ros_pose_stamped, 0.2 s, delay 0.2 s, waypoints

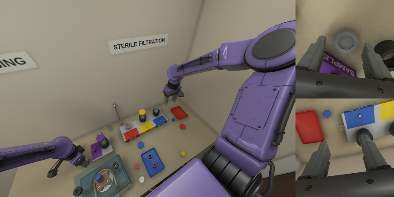R 451 -400 231, 0 0 -100, 8 100 0, 56. L 454 203 42, 0 -1 -100, 88 48 0, 65. Base. Camera 122 -41 696, 63 -36 -69, -50 -87 0
right_pose: {position: {x: 0.4515, y: -0.3996, z: 0.2309}, orientation: {x: -0.040, y: -0.999, z: -0.002, w: 0.000}}
right_gripper: {position: 0.0559}
left_pose: {position: {x: 0.4545, y: 0.2029, z: 0.0420}, orientation: {x: 0.512, y: 0.859, z: -0.002, w: 0.002}}
left_gripper: {position: 0.0650}
base: {forward: 0.0000, left: 0.0000, turn_left: 0.000}

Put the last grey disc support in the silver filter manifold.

right_pose: {position: {x: 0.4512, y: -0.3991, z: 0.2307}, orientation: {x: -0.040, y: -0.999, z: -0.002, w: 0.000}}
left_pose: {position: {x: 0.4565, y: 0.2034, z: 0.0301}, orientation: {x: 0.511, y: 0.860, z: -0.002, w: 0.002}}
